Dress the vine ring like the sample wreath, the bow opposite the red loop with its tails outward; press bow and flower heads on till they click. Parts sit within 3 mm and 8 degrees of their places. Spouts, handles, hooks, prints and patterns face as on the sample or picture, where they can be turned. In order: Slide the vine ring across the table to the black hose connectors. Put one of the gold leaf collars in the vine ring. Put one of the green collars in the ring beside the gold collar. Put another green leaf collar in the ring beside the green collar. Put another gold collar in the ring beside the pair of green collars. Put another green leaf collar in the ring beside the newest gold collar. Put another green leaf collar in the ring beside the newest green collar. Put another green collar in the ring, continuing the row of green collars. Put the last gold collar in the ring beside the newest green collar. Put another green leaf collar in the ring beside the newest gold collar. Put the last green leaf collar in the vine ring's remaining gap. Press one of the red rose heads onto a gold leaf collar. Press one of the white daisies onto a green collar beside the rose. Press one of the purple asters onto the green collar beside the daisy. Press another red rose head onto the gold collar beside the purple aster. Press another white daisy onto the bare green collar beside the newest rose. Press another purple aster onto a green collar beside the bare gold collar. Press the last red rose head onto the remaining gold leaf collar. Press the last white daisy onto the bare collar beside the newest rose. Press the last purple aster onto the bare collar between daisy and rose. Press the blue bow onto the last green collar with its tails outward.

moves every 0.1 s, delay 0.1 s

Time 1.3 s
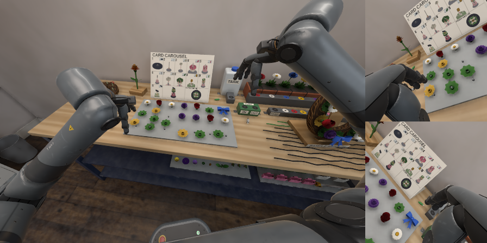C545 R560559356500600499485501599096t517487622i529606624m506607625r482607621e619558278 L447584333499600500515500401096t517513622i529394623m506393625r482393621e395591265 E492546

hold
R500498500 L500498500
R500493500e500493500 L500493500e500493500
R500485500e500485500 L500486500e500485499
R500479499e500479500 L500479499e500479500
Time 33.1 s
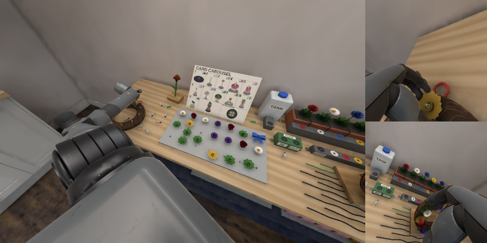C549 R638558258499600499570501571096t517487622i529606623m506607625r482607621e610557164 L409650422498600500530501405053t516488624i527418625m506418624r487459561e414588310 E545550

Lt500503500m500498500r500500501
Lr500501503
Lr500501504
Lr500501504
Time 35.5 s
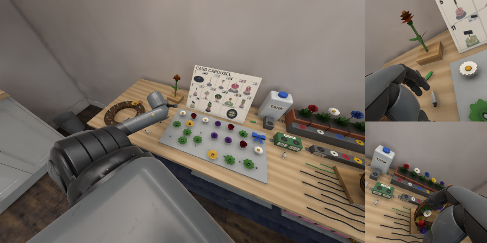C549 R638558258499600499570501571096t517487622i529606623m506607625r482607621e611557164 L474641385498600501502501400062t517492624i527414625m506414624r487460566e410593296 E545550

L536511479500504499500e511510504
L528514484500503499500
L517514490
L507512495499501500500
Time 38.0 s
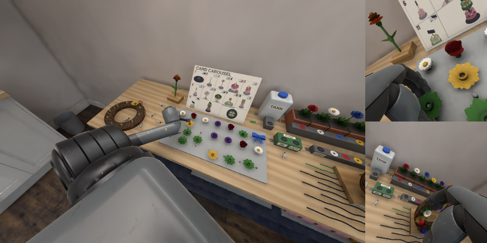C549 R638558258499600499570501571096t517487622i529606623m506607625r482607621e610557164 L489655375498600500496500400051t517488624i527420625m506420624r487460563e417601296 E545550

Li500503500m500503500r500499498
L500499500
L500494500
L500486500
L499476500
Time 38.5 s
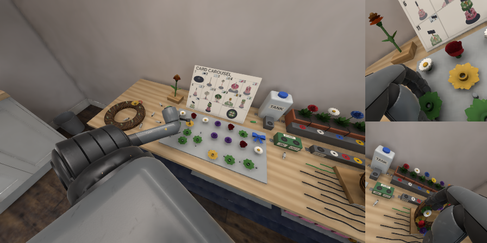C549 R638558258499600499570501571096t517487622i529606623m506607625r482607621e610557164 L490654375498600500496500400051t517488623i527420625m506421625r487459562e416600297 E545550

L498466500e492489506
L497458501500501500500e491486508
L495451503e492486509
L491449504500501500500
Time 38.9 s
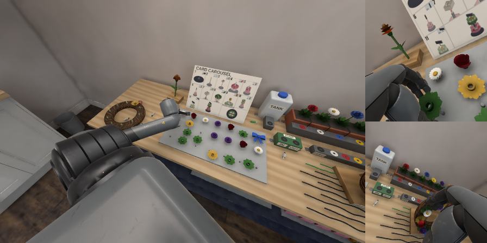C549 R638558258499600499570501571096t517487622i529606623m506607625r482607621e610557164 L489640376499600501496501400051t517488623i527420625m506421625r487459562e414597299 E545550

L487448506
L481451508500501500500
L476454512500502501500
L469462515
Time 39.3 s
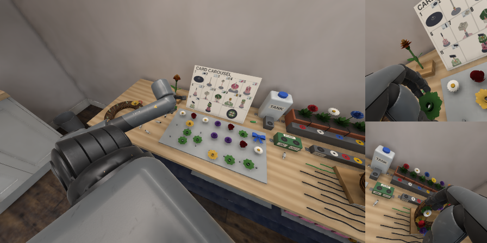C549 R638558258499600499570501571096t517487622i529606623m506607625r482607621e610557164 L482616379499600501494501400051t517488623i527420625m506421625r487459562e410590301 E545550

L463468519500501500500
L457479521500501500500e491493493
L455488523500501500500e492494492
L453494524500501500500e494496493
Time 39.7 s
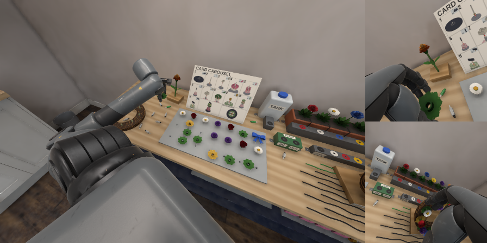C549 R638558258499600499570501571096t517487622i529606623m506607625r482607621e610557164 L465604387498600501492501400051t517488623i527420625m506421625r487459562e407587299 E545550

L452499524500501500500e495497494
L452502524
L453503524501501501500
L454509524
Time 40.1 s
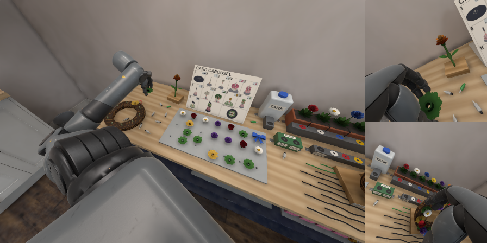C549 R638558258499600499570501571096t517487622i529606623m506607625r482607621e611557164 L444603398499600500491500400051t517488623i527420625m506421625r487459562e405586297 E545550

L456517523500501500500
L460526520500501500500
L466535517
L475543513501501500500
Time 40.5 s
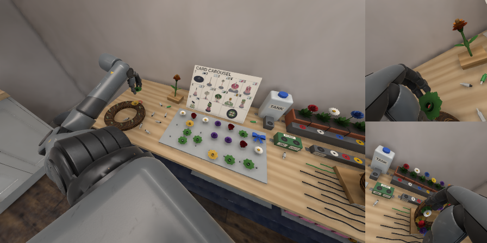C549 R638558258499600499570501571096t517487622i529606623m506607625r482607621e611557164 L428610406499600500489500401051t517488623i527420625m506421625r487459562e405586298 E545550

L483546509e505508499
L490544505
L495537503
L499527501
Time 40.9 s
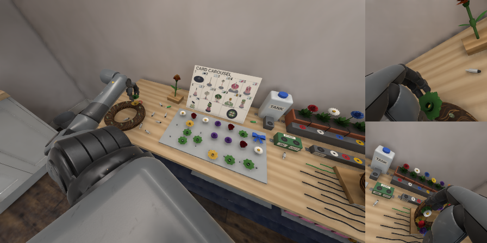C549 R638558258499600499570501571096t517487622i529606623m506607625r482607621e611557164 L418631410499600500488500401051t517488623i527420625m506421625r487459562e408590298 E545550

L500518500
L500509500
hold
hold
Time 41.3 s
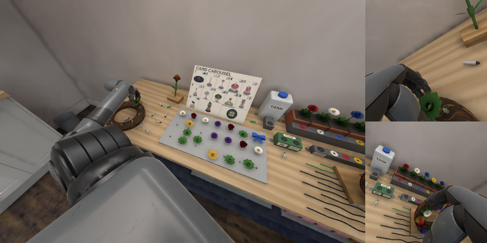C549 R638558258499600499570501571096t517487622i529606623m506607625r482607621e610557164 L418638411499600500488500401051t517488623i527420625m506421625r487459562e409592297 E545550

hold
hold
L503505499
L506511498500501500500
L507517498
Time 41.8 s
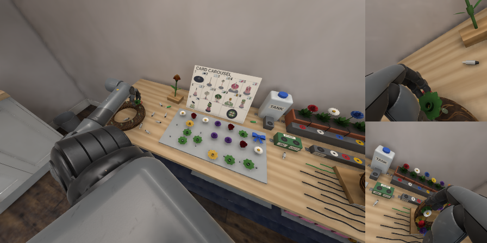C549 R638558258499600499570501571096t517487622i529606623m506607625r482607621e611557164 L419639410499600500487500401051t517488623i527420625m506421625r487459562e410592297 E545550

L506520499
L504519499
L501514500
L500512500499500501500
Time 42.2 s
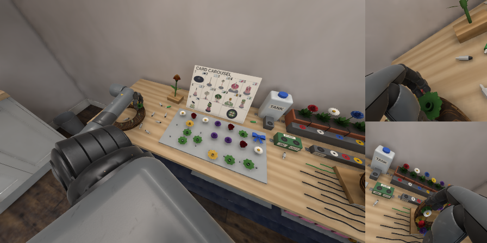C549 R638558258499600499570501571096t517487622i529606623m506607625r482607621e610557164 L421647410499600500487500401051t517488623i527420625m506421625r487459562e412595297 E545550

L500510500t501497500i500502500m500501500
L500506500500500500500t500499500i500501500
Lt500501500i500499500m500499500
Lt500501500
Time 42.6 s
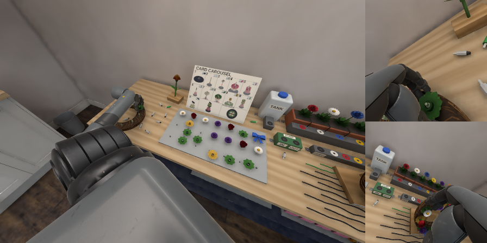C549 R638558258499600499570501571096t517487622i529606623m506607625r482607621e610557164 L421651410498600500487499401052t517489623i527420625m506420625r487459562e413596297 E545550

Lt500502500i500498500m500498500
Lt500503500i500497500m500497500
Li500497500m500497500
Lt500501500i500497500m500497500r500500502
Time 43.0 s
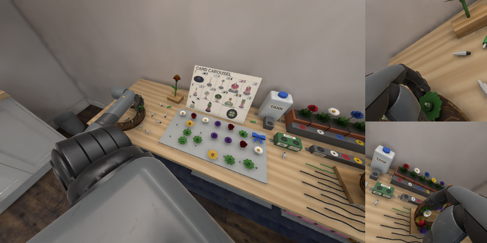C549 R638558258499600499570501571096t517487622i529606623m506607625r482607621e611557164 L421651410498600500487499401057t517491623i527418625m506418625r487459562e413596297 E545550

Lr500501504
hold
Lr500500503
hold
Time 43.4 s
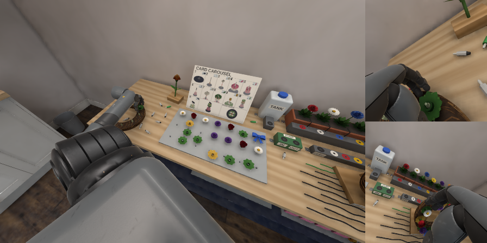C549 R638558258499600499570501571096t517487622i529606623m506607625r482607621e611557164 L421651410498600500487499401060t517492623i527415625m506416625r487460566e413596297 E545550

Lr500500501
L500499500
L500494500
L502489499500501500500
L510486493500504500500
L520486487500506500500
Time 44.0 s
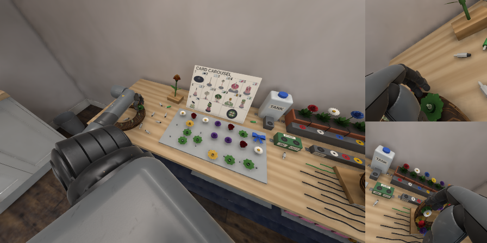C549 R638558258499600499570501571096t517487622i529606623m506607625r482607621e611557164 L422648409498600500485499401060t517492623i527415625m506416625r487460567e412595296 E545550

L530489481500509500500
L539492477500512500500t500501500i500498500m500498500
L542496474500514500500
L542498474500515500500
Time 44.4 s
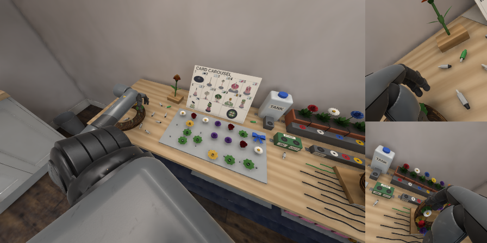C549 R638558258499600499570501571096t517487622i529606623m506607625r482607621e611557164 L434643402498600500473500404060t517492623i527415625m506415625r487460567e410596292 E545550

L542499474499517499500t500501500
L542499475499517499500
L542500475500517500500
L541500475500517500500
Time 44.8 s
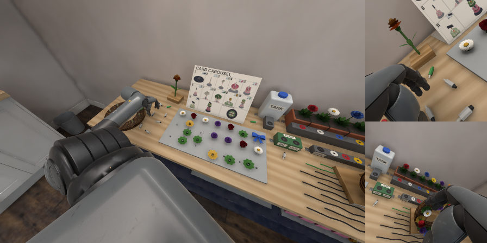C549 R638558258499600499570501571096t517487622i529606623m506607625r482607621e611557164 L452643391498600501451500413062t517493623i527414625m506414625r487460567e408595288 E545550

L540500475499518499500
L540500476499517500500
L540500476500517500500
L541500475500517499500
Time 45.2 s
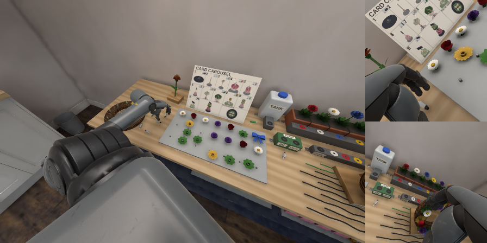C549 R638558258499600499570501571096t517487622i529606623m506607625r482607621e611557164 L472643379498600501428499431062t517493623i527414625m506414625r487460567e408595289 E545550

L543501475499517499500
L543501474499516500500
L542503475500515500500
L540505476500513500500
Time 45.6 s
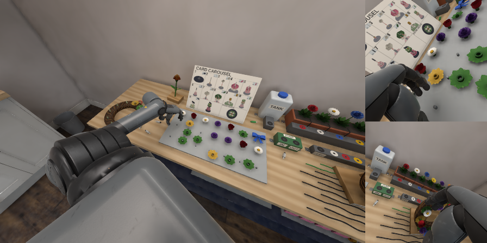C549 R638558258499600499570501571096t517487622i529606623m506607625r482607621e610557164 L491643368498600501413499451062t517493623i527414625m506414625r487460567e410595293 E545550

L535507479500511499500
L527509483500508499500
L517511490500505500500
L508510495500503500500
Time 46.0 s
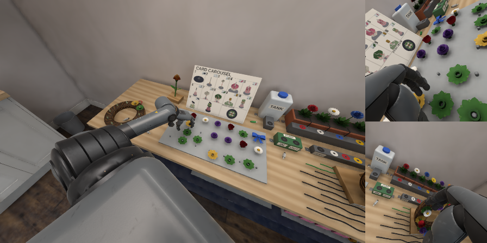C549 R638558258499600499570501571096t517487622i529606623m506607625r482607621e610557164 L504646361498600501407499464062t517493623i527414625m506414625r487460567e413597296 E545550

L503506498
hold
hold
hold
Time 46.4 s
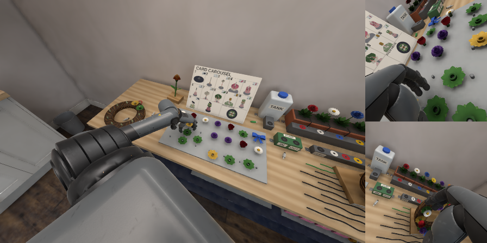C549 R638558258499600499570501571096t517487622i529606623m506607625r482607621e611557164 L506649359498600501406499466062t517493623i527414625m506414625r487460567e415598297 E545550

L500506500
L500512500
L500515500
L500513500
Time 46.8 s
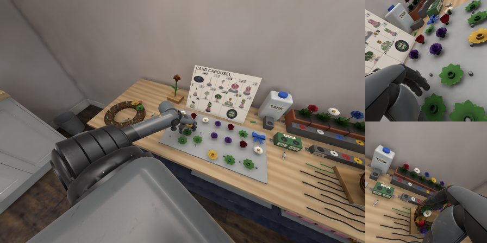C549 R638558258499600499570501571096t517487622i529606623m506607625r482607621e610557164 L506654359498600501406499466062t517493623i527414625m506414625r487460567e415600296 E545550

L500508500
L500503500
hold
Lt500496500i500501500m500503500
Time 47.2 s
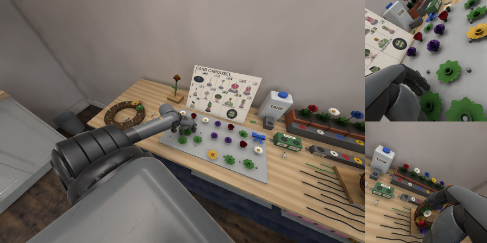C549 R638558258499600499570501571096t517487622i529606623m506607625r482607621e610557164 L506656359498600501406499466062t517493623i527414625m506414625r487460567e416600296 E545550

Lt500494500i499507500m500505500
Li499510500m500505500
Lt500495500i500504500m500505500
Lt500501500i500499500m500505500
Lt500497500i500502499m500501499
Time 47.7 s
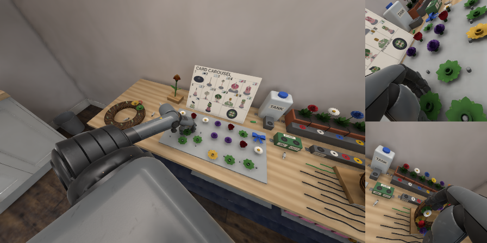C549 R638558258499600499570501571096t517487622i529606623m506607625r482607621e610557164 L506656359498600501406499466052t517488623i527420625m506419625r487460567e416600296 E545550

Lt500496500r500500498
Lt500495500i500503500r500500497
Lm500501500r500500497
Lr500500497
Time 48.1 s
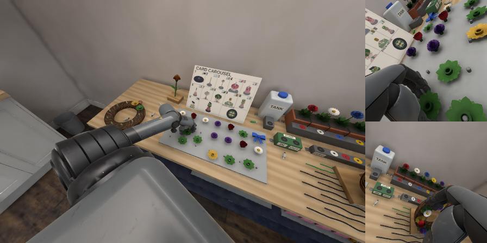C549 R638558258499600499570501571096t517487622i529606623m506607625r482607621e610557164 L506656359498600501406499466051t516487624i527420625m506420624r487460564e416600296 E545550

Li500503500r500499498
L500498500t501496500m500502500
L500493500
L500487499
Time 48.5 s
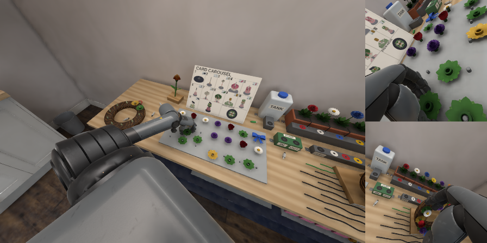C549 R638558258499600499570501571096t517487622i529606623m506607625r482607621e610557164 L506655359498600501406499466050t517487624i526421625m506420624r487459562e416600296 E545550

L499477499499499500500
L497468500499498500500
L495458502500497500500
L492453504500496500500
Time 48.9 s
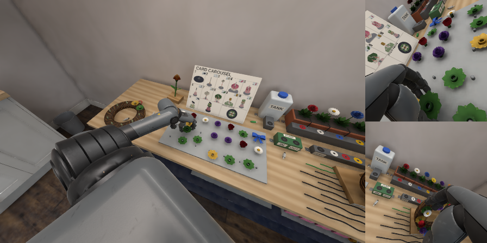C549 R638558258499600499570501571096t517487622i529606623m506607625r482607621e610557164 L506646359498600501406499465050t517487624i526421625m506421624r487459562e414597297 E545550

L486452505500495500500
L480453508500495500500
L472458511499495500500
L466465515499494500500
